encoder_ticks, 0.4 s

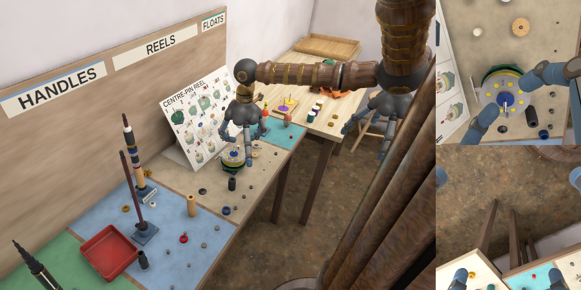R joints 37 27 -88 105 28 -104 -32, 505 7 185, 0 0 -100, 0 100 0, 195, tips 0 -110 179, 109 0 179, 0 109 179, -109 0 179. L joints -39 47 119 108 -40 -83 30, 417 471 115, 0 0 -100, 41 -91 0, 41, tips 0 30 162, 146 0 158, 0 -31 162, -146 0 158. Torso joints 566. Base. Camera -391 301 764, 74 24 -63, 31 -95 0
2467,2356,1048,3237,2365,866,1685,195,0,-110,179,109,0,179,0,109,179,-109,0,179,1600,2582,3407,3280,1597,1107,2389,41,0,30,162,146,0,158,0,-31,162,-146,0,158,566,0,0,2048

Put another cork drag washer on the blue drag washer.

2467,2356,1047,3239,2364,866,1685,195,0,-110,179,109,0,179,0,109,179,-109,0,179,1580,2586,3395,3163,1572,1189,2463,41,0,30,162,145,0,159,0,-30,162,-146,0,158,566,0,0,2048
